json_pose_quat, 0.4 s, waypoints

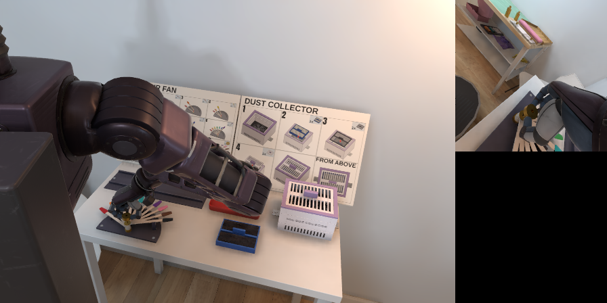R 330 -61 48, -1 0 -100, 14 99 0, 10, tips 14 23 91, 15 54 92, 5 37 55, -8 34 50, -17 32 46. Base. Camera -359 -264 722, 83 -8 -55, -7 -100 5
{"arm": {"position": [0.330, -0.061, 0.048], "rotation": [0.004, -0.069, -0.998, -0.002], "gripper": 0.010, "thumb": [0.014, 0.023, 0.091], "index": [0.015, 0.054, 0.092], "middle": [0.005, 0.037, 0.055], "ring": [-0.008, 0.034, 0.050], "little": [-0.017, 0.032, 0.046]}, "base": [0.000, 0.000, 0.000]}

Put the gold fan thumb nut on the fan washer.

{"arm": {"position": [0.329, -0.060, 0.043], "gripper": 0.000, "thumb": [0.014, 0.026, 0.089], "index": [0.016, 0.048, 0.089], "little": [-0.017, 0.033, 0.046]}}
